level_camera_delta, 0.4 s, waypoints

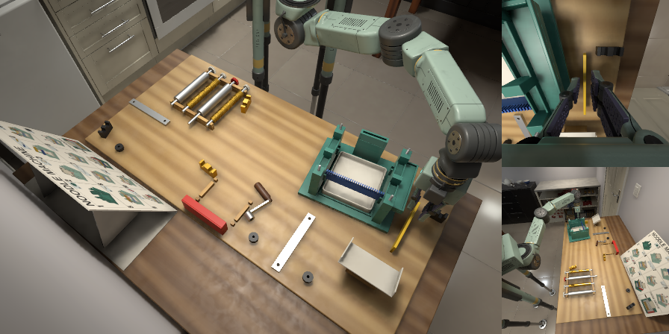R 371 710 347, 0 100 -1, 80 -1 -61, 19. Base. Camera 795, -3 83 55, 100 3 0

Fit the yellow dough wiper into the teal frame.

R500540500509500512500 B501500500
